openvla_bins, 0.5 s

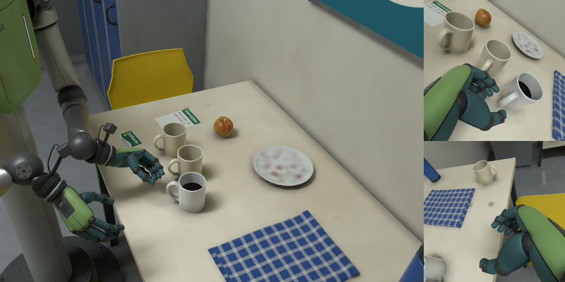R -233 175 958, 59 23 77, 39 76 -52, 60, tips 15 9 124, 21 84 125, 4 84 125, -12 85 122, -28 87 109. L -164 103 1169, 71 71 1, -38 39 -84, 34, tips 15 -23 125, 21 -71 125, 4 -72 125, -12 -72 122, -27 -74 109. Camera 1671, 5 -77 -63

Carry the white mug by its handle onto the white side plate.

128 128 128 128 128 128 160 128 128 128 128 128 128 128 128 128 128 128 128 128 128 128 134 134 129 128 128 128 91 128 128 128 128 128 128 128 128 128 128 128 128 128 128 128
